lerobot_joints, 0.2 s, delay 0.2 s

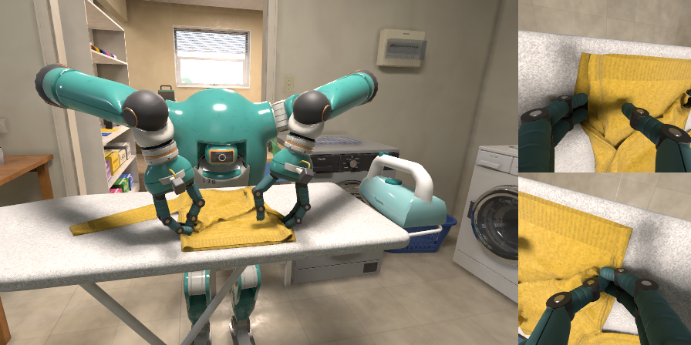R joints 128 59 -96 83 -58 74 -64, 564 -113 898, -9 24 -97, 32 -91 -26, 0, tips 0 -3 144, 12 2 146, -12 5 147. L joints 132 56 -99 86 -59 67 -41, 570 69 905, -1 -28 -96, -2 -96 28, 44, tips 0 31 145, 12 -30 147, -12 -30 147. Torso joints 369. Camera 1115 -94 1165, -94 22 -28, 22 98 2
{"right_j1.pos": 128.4, "right_j2.pos": 59.3, "right_j3.pos": -96.3, "right_j4.pos": 83.5, "right_j5.pos": -57.9, "right_j6.pos": 74.3, "right_j7.pos": -64.0, "right_grip.pos": 0, "right_thumb_x.pos": 0.0, "right_thumb_y.pos": -2.9, "right_thumb_z.pos": 144.0, "right_index_x.pos": 11.5, "right_index_y.pos": 2.3, "right_index_z.pos": 146.1, "right_middle_x.pos": -11.5, "right_middle_y.pos": 4.9, "right_middle_z.pos": 146.8, "left_j1.pos": 131.9, "left_j2.pos": 56.3, "left_j3.pos": -99.0, "left_j4.pos": 85.8, "left_j5.pos": -58.6, "left_j6.pos": 66.7, "left_j7.pos": -41.1, "left_grip.pos": 35, "left_thumb_x.pos": 0.0, "left_thumb_y.pos": 31.2, "left_thumb_z.pos": 145.4, "left_index_x.pos": 11.5, "left_index_y.pos": -30.4, "left_index_z.pos": 146.5, "left_middle_x.pos": -11.5, "left_middle_y.pos": -30.3, "left_middle_z.pos": 146.7, "t1.pos": 368.6}

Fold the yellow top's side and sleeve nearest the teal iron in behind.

{"right_j1.pos": 128.0, "right_j2.pos": 60.3, "right_j3.pos": -96.3, "right_j4.pos": 83.8, "right_j5.pos": -58.0, "right_j6.pos": 74.5, "right_j7.pos": -64.7, "right_grip.pos": 0, "right_thumb_x.pos": 0.0, "right_thumb_y.pos": 20.1, "right_thumb_z.pos": 129.0, "right_index_x.pos": 11.5, "right_index_y.pos": -17.3, "right_index_z.pos": 134.4, "right_middle_x.pos": -11.5, "right_middle_y.pos": -18.1, "right_middle_z.pos": 133.7, "left_j1.pos": 131.7, "left_j2.pos": 56.2, "left_j3.pos": -99.0, "left_j4.pos": 85.8, "left_j5.pos": -58.6, "left_j6.pos": 66.5, "left_j7.pos": -41.1, "left_grip.pos": 37, "left_thumb_x.pos": 0.0, "left_thumb_y.pos": 31.4, "left_thumb_z.pos": 145.3, "left_index_x.pos": 11.5, "left_index_y.pos": -31.9, "left_index_z.pos": 146.4, "left_middle_x.pos": -11.5, "left_middle_y.pos": -32.1, "left_middle_z.pos": 146.7, "t1.pos": 368.4}
